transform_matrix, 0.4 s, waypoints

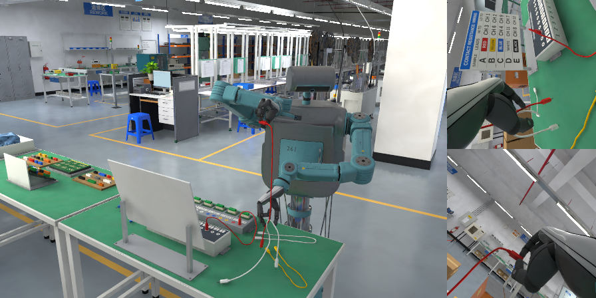R 571 -100 570, 79 -21 -58, 56 -15 82, 0, tips 18 36 106, 19 57 108, 6 45 62. L 534 -54 179, 51 28 -82, -48 88 0, 14, tips 15 -26 125, 15 -68 126, 6 -44 74. Base. Camera 1744 173 832, -91 -31 -28, -33 95 1
right matrix: 0.258 0.557 0.790 0.571 0.966 -0.147 -0.212 -0.100 -0.002 0.818 -0.576 0.570; gripper: 0.000; thumb: 0.018 0.036 0.106; index: 0.019 0.057 0.108; middle: 0.006 0.045 0.062
left matrix: -0.714 -0.484 0.507 0.534 -0.394 0.875 0.280 -0.054 -0.579 0.000 -0.815 0.179; gripper: 0.014; thumb: 0.015 -0.026 0.125; index: 0.015 -0.068 0.126; middle: 0.006 -0.044 0.074
base: 0.000 0.000 0.000

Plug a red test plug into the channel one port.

right matrix: 0.259 0.556 0.790 0.571 0.966 -0.148 -0.213 -0.100 -0.002 0.818 -0.576 0.570; thumb: 0.020 0.052 0.097; index: 0.022 0.040 0.095; middle: 0.006 0.045 0.063
left matrix: -0.784 -0.282 0.553 0.529 -0.231 0.959 0.162 -0.029 -0.576 -0.001 -0.818 0.163
